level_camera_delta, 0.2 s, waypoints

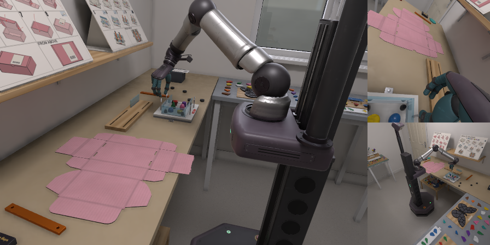R -76 397 1188, 1 100 1, -65 2 -76, 30, tips 15 24 124, 24 69 125, 6 69 125, -10 40 66, -21 39 59. Base. Camera 1294, 3 42 91, 100 -7 0

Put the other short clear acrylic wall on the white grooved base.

R470499517499524501501t500500500i500500500m500501500r500500500l500500500
